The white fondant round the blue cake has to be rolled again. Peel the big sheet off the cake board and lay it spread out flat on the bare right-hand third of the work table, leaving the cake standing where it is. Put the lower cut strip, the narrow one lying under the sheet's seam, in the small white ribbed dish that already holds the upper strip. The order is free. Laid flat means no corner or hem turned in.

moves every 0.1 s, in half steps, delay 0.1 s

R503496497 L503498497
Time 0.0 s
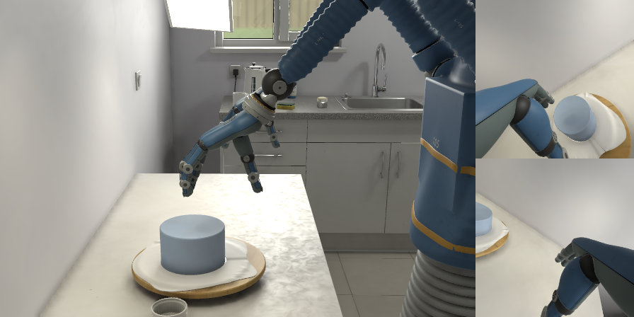C516 R512627747500600500400500502154t526483696i537667699m507668700r478668694e616477750 L491623610500600500600500498154t526517696i537333698m507332700r478331694e606482601

Li499500500m500503500
Li496500500m500531498r500517502
Li493500499m501570477r500566490
Li491500499m503587440r502594454
Lm503563432r504581417
Lm503528450r504538425
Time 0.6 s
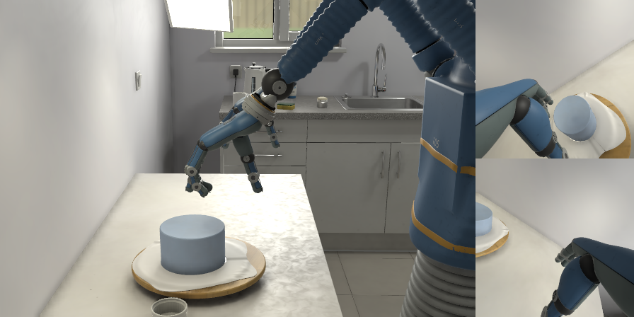C516 R512627747500600500400500502154t526483696i537667699m507668700r478668694e616477750 L491623610500600500600500498117t526518696i529333698m509416659r479415667e606482601

Lr502508458
Lm500502490
Lm500500493r500500497
hold
Ri497500500m500480499r500493501
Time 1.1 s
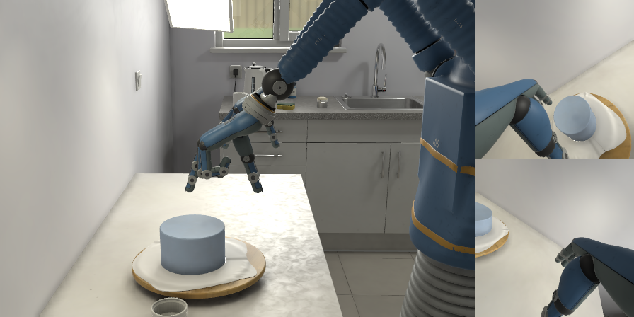C516 R512627747500600500400500502154t526483696i537667699m507668700r478668694e616477750 L491623610500600500600500498110t526518696i527333697m511430621r482435607e606482601

Ri494500499m500438484r500457498
Ri491500499m502411447r502407463
Ri492500499m504427425r503407423
Rm503465439r501447422
Rr501486455
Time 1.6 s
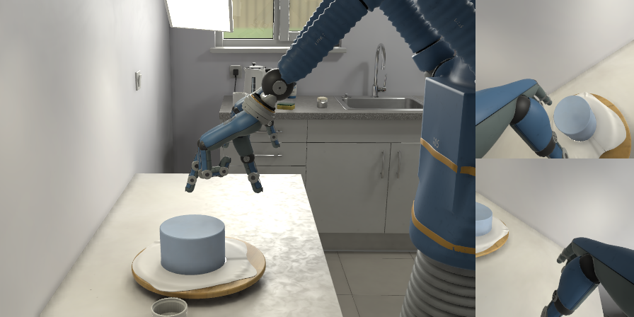C516 R512627747500600500400500502112t526483696i527667697m510573637r480567639e617476750 L491623610500600500600500498110t526518696i527333697m511430620r482435607e606482601

Rm500499492r502498487
Rr501499492
R503498495 L503498497
R504506473500494503500 L512506495501504502500
R506514448500486503500 L521516490503510503500
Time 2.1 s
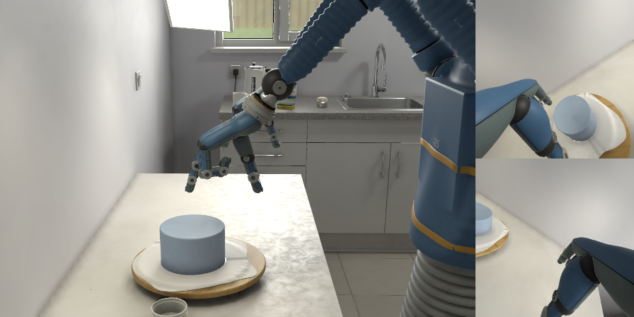C516 R512627747500600500400500502110t526482696i526667697m510570620r482564607e616477750 L491623610500600500600500498110t526518696i527333697m511430620r482435607e606482601

R509526417498478504500 L533530483501516504500
R509530399498474504500 L537538479502518506500
R513536388497472505500 L543544480504520505500
R513538385498470507500 L544544481504520505500
R513538385495468507500 L546544480504522505500
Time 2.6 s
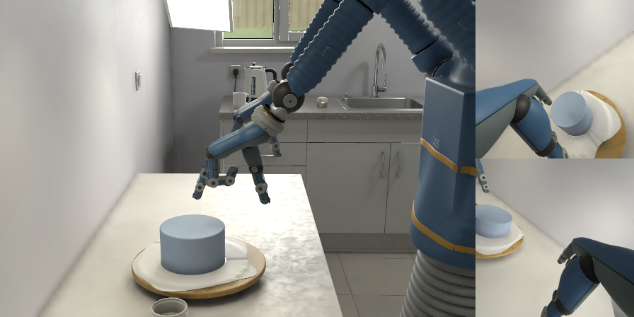C516 R513634728497600499401497484110t526482696i526667697m510570620r482564606e611481749 L498631607496600501599504486110t526518696i527333697m511430620r482435607e603483582

R513538385495468507500 L546544480504522505500
R513540385494468505500 L544546481504522505500
R513540382495470507500 L544546481503520503500
R512540383495470507500 L544546481503520503500
R513540385495470507500 L544546484504520502500
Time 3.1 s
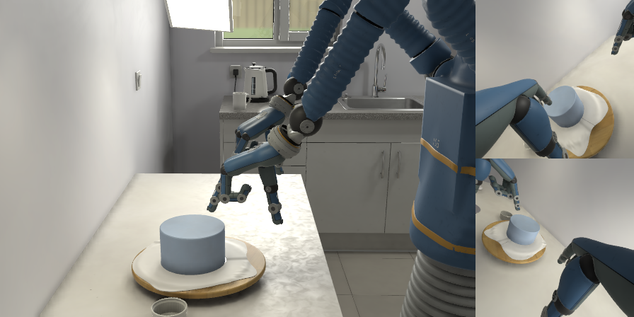C516 R515643702493600497408493461110t526482696i526667697m510570620r482564606e602489746 L507641603491600502595509470110t526518696i527333697m511430620r482435607e601489560

R511542386494468505500 L544548484505522503500
R510544387494470505500 L541548484504522505500
R507546390494470505500 L541552484504520505500
R508548391495472507500 L540554485503520503500
R508554394494472508500 L535560486503518503500
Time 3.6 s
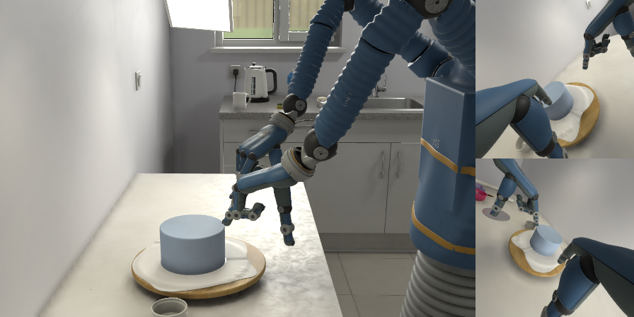C516 R517654676491599493420489441110t526482696i526667697m510570620r482564606e591501741 L516653599488599506588513455110t526518696i527333697m511430620r482435606e600502539

R506560398494474508500 L531566490503518503500
R500572416494480505500 L519576497504514502500
R491580437495486504500 L507582505503510500500
R489578462 L494578508
R489566481 L492564512
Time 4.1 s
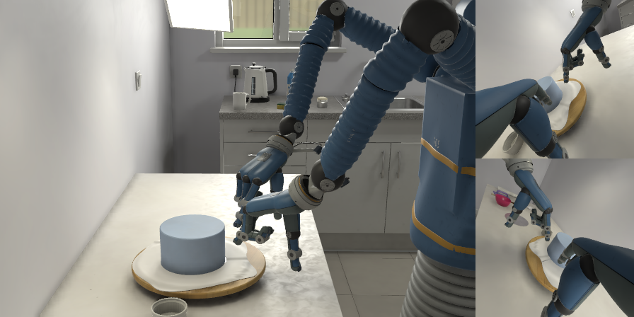C516 R517669657490599491431486429110t526482696i526667697m510570620r482564606e580518735 L520669598488599508582515445110t526518696i527333697m511430620r482435606e595519528

R495538491 L494538508
R500514497
R503498500
R504496502498500501500
hold
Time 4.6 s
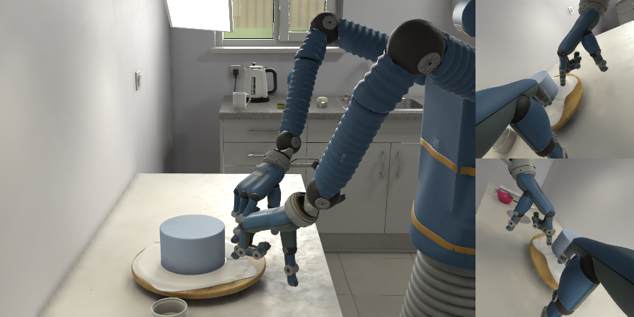C516 R515676654489599489432484429110t526482696i526667697m510570620r482564606e578523734 L519676599488599509582515445110t526518696i527333697m511430620r482435606e592524528

hold
hold
hold
R504494502 L503494503
L504492505
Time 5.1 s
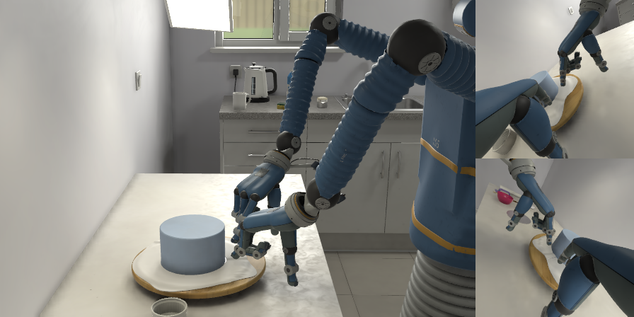C516 R515677654489599489432484429110t526482696i526667697m510570620r482564606e578524735 L519677599487599509582515445110t526518696i527333697m511430620r482435606e592524528

R503494503
R503496503
hold
hold
hold
hold
